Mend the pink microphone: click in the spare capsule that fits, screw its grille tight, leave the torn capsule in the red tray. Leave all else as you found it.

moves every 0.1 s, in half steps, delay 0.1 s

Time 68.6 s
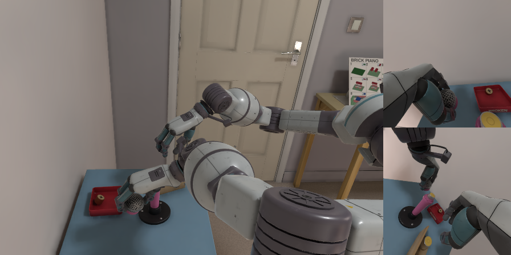C529 R490649477466594502419472448030t521533653i533584654m509584654e603652558 L466656420465592515582523552048t522477653i529409655m506409654e540577321

R509516526 L508452521506462485500e490478553
L506456521508462486500e490484553
L506462521508462486500e490490555
L506468521506464485500e491490558
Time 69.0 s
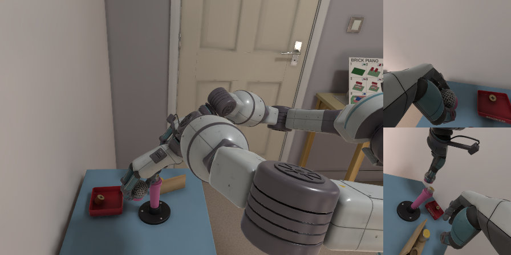C529 R491652482462592502420468449030t521533653i533584654m509584654e614652563 L468647424470595512568512572048t522477653i529409655m506409654e538573331

L508466523506464487500
L510468524504462487500
L508474521504462487500
L508480521504462487500e499482558
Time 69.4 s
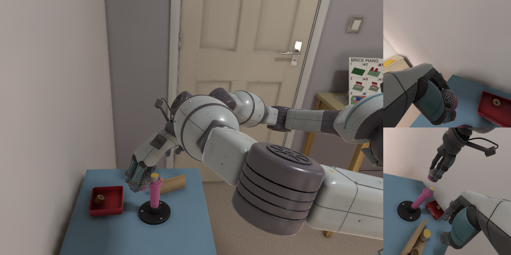C529 R491652482462593502420468449030t521533653i533584654m509584654e613652563 L470641429477597509548503588048t522477653i529409655m506409654e536572341

L506484521503464488500e502474563
L508484521501464488500e504476564
L510490522501462488500e502488563
L508494521501462488500e506482564
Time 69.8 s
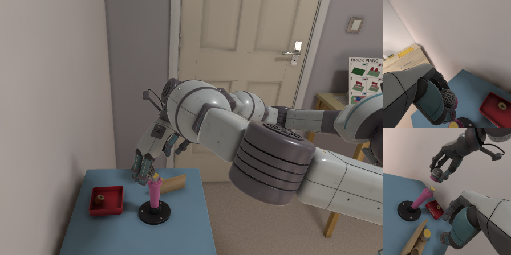C529 R491652482462593502420469449030t521533653i533584654m509584654e613652562 L472638433483598507524497597048t522477653i529409655m506409654e536569354

L506496521501462488500e507482567
L508502521501462488500e510484565
L508502521501462490500e510488565
L508502521498462491500e507504561
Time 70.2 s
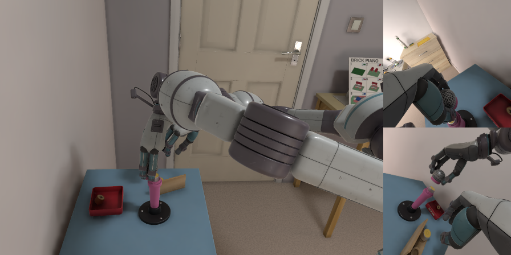C529 R491652482462593502420469449030t521533653i533584654m509584654e613652562 L474638437490599505496495600048t522477653i529409655m506409654e537566367

L508504521499462489500e500524556
L508504521499462489500e501526552
L507506519499464489500e508510557
L507506519498466491500e515498563
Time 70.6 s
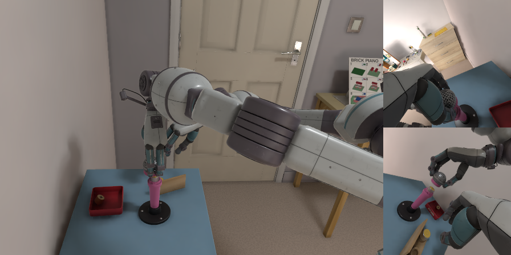C529 R491652482462593502420469449030t521533653i533584654m509584654e613652563 L476638441496600502470497595048t522477653i529409655m506409654e538568378

L506500516498474493500e515494556
L505498512497482495500e516490544
L503502505499490498500
hold
